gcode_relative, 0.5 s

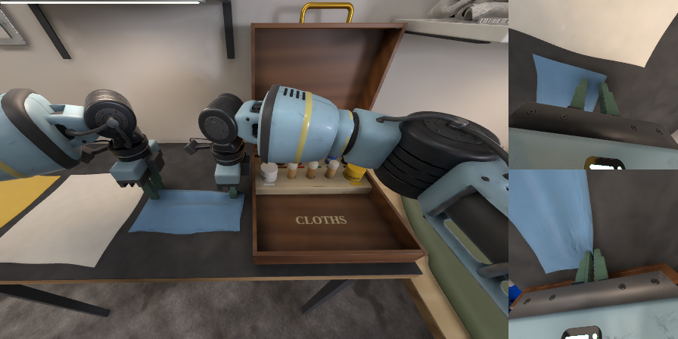R 513 53 15, 1 0 -100, 100 1 1, 6. L 514 255 21, -2 -1 -100, 100 2 -2, 23. Base. Head 0 43. Camera 227 0 364, 73 0 -68, 0 -100 0

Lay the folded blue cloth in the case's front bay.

T1 G91 G1 X0.0 Y0.0 Z0.0 A0.0 B0.0 C0.0 S6.9
T2 G91 G1 X16.0 Y0.8 Z1.4 A-0.3 B4.1 C0.0 S33.6
